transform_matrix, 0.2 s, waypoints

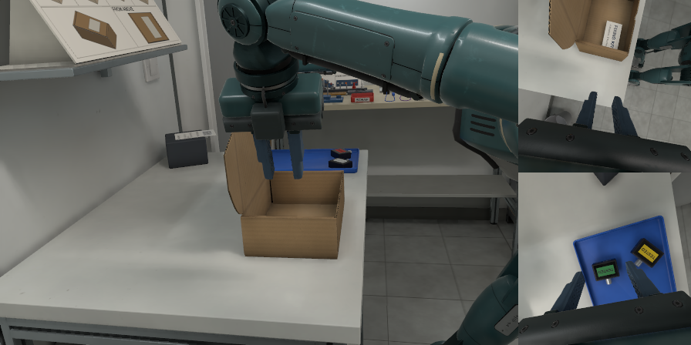R 609 -290 69, 22 -1 -98, -4 -100 0, 68. L 414 328 201, 0 -38 -92, -100 -2 0, 26. Base. Camera 298 901 387, 24 -92 -31, -97 -23 -8
right matrix: 0.975 -0.042 0.217 0.609 -0.042 -0.999 -0.008 -0.290 0.217 -0.001 -0.976 0.069; gripper: 0.068
left matrix: 0.017 -1.000 0.002 0.414 -0.923 -0.016 -0.384 0.328 0.384 0.005 -0.923 0.201; gripper: 0.026
base: 0.000 0.000 0.000

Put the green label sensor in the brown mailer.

right matrix: 0.976 -0.025 0.217 0.602 -0.025 -1.000 -0.004 -0.288 0.217 -0.001 -0.976 0.021
left matrix: 0.017 -1.000 0.002 0.415 -0.923 -0.017 -0.384 0.328 0.384 0.005 -0.923 0.201
